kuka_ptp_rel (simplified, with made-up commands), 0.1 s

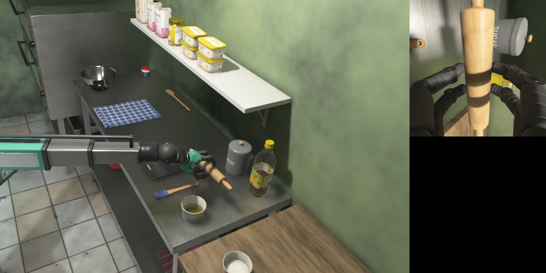R joints -20 127 142 33 -45 -44, 884 407 131, 53 61 -59, 37 46 81, 33, tips 19 -24 146, 18 25 146, -18 25 146, -18 -24 146. Torso joints 846. Camera 1059 -688 1039, -15 81 -56, 97 24 9

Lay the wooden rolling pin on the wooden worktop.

PTP_REL {A1 1.06, A2 2.7, A3 2.7, A4 -1.65, A5 2.07, A6 2.87}
GRIP(18.5)
